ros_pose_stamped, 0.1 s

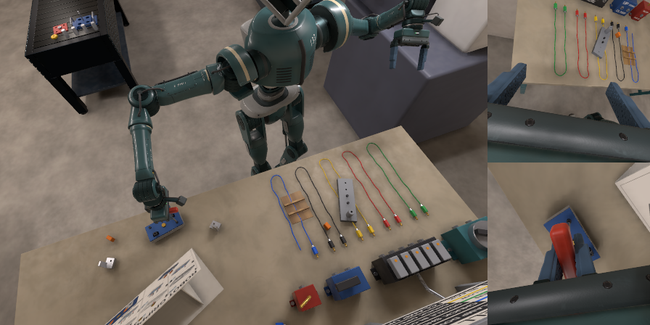R 260 -663 132, 1 0 -100, 92 -39 1, 16. L 343 339 321, 58 -45 -68, -42 -88 23, 110. Base. Camera 700 -551 1025, -45 22 -87, 55 83 -7
right_pose: {position: {x: 0.2601, y: -0.6626, z: 0.1322}, orientation: {x: 0.835, y: 0.551, z: 0.002, w: 0.003}}
right_gripper: {position: 0.0158}
left_pose: {position: {x: 0.3432, y: 0.3392, z: 0.3211}, orientation: {x: 0.902, y: -0.159, z: 0.355, w: 0.188}}
left_gripper: {position: 0.1100}
base: {forward: 0.0000, left: 0.0000, turn_left: 0.000}

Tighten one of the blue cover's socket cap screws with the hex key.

right_pose: {position: {x: 0.2601, y: -0.6626, z: 0.1322}, orientation: {x: 0.674, y: 0.739, z: 0.003, w: 0.003}}
right_gripper: {position: 0.0000}
left_pose: {position: {x: 0.3431, y: 0.3391, z: 0.3212}, orientation: {x: 0.902, y: -0.159, z: 0.355, w: 0.188}}
base: {forward: -0.0001, left: 0.0000, turn_left: 0.000}
